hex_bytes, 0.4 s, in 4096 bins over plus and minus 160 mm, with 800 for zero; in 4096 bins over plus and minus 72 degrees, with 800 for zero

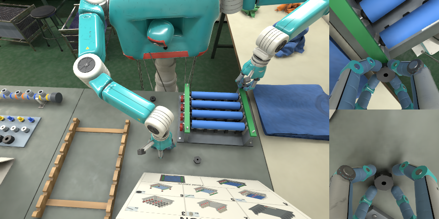R -30 642 250, -1 100 0, 7 0 100, 37, tips 0 -25 123, 25 0 123, 0 25 123, -25 0 123. L 325 537 484, -4 100 1, -99 -4 -15, 20, tips 0 16 123, 14 0 122, 0 -18 122, -20 0 123. Base. Camera 1417, -3 83 56, 100 3 0

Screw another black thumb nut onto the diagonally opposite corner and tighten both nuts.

800800800800800800B4C8008008008008008008008008008008008007FA81A80382B7CDD9EF508008008008008008007F38007F38008007F2800800800
